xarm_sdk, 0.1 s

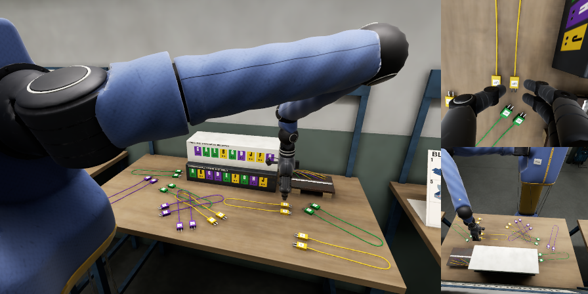R 727 -560 77, 2 -3 -100, 100 3 2, 33, tips 0 -28 177, 15 27 178, -15 27 178. Base. Camera -222 -562 667, 88 27 -38, 29 -96 -2
arm.set_servo_cartesian([726.8, -560.4, 77.2, 178.7, 1.9, 91.6])
arm.set_gripper_position(183)
arm.move_thumb(0.0, -28.2, 176.6)
arm.move_index(15.2, 27.0, 178.4)
arm.move_middle(-15.2, 27.0, 178.4)
base.move(0.0, 0.0, 0.0)

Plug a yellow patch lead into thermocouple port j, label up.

arm.set_servo_cartesian([728.1, -564.1, 62.9, 178.1, 2.0, 91.7])
arm.set_gripper_position(185)
arm.move_thumb(0.0, -28.5, 176.7)
arm.move_index(15.2, 27.3, 178.5)
arm.move_middle(-15.2, 27.3, 178.5)
base.move(-0.1, 0.1, 0.0)
